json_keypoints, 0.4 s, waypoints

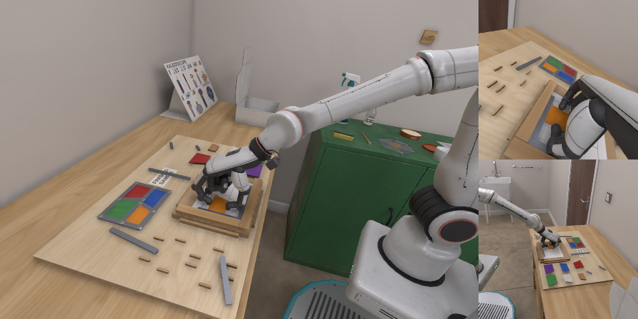R 564 265 28, -4 14 -99, 94 35 1, 22, tips 23 37 154, 24 97 156, 9 64 90, -14 60 81, -31 59 73. Base. Camera 285 674 484, 43 -75 -51, -83 -55 12
{"arm": {"points": [568.8, 248.4, 146.4, 544.4, 257.5, 27.4, 583.6, 272.2, 27.9], "thumb": [23.0, 37.0, 154.4], "index": [23.8, 96.6, 156.4], "middle": [8.8, 63.9, 90.5], "ring": [-14.4, 60.3, 80.6], "little": [-31.1, 58.7, 73.1]}, "base": [0.0, 0.0, 0.000]}

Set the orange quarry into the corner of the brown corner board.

{"arm": {"points": [568.5, 249.5, 145.6, 541.9, 257.7, 26.6, 585.4, 274.0, 27.0], "thumb": [21.8, 33.6, 154.2], "index": [22.8, 99.8, 156.4], "middle": [8.8, 63.9, 88.3], "ring": [-14.4, 60.3, 79.5], "little": [-31.1, 59.8, 72.0]}, "base": [0.0, 0.1, 0.000]}
